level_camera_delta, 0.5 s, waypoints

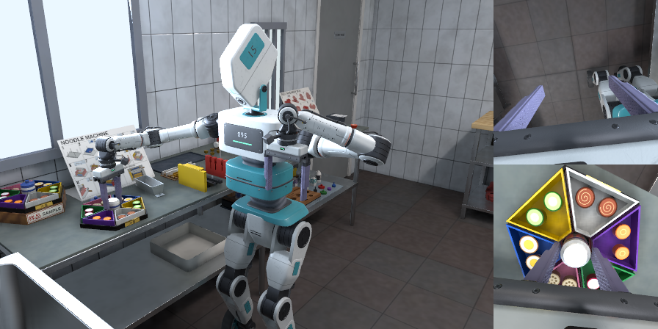R -569 710 1584, 1 100 0, -44 1 -90, 63. L 126 520 1251, 0 100 0, -76 0 65, 128. Base. Camera 1626, 0 32 95, 100 0 0

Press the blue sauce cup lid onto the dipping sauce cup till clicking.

R500480500500500500501 L501501500 B500500500
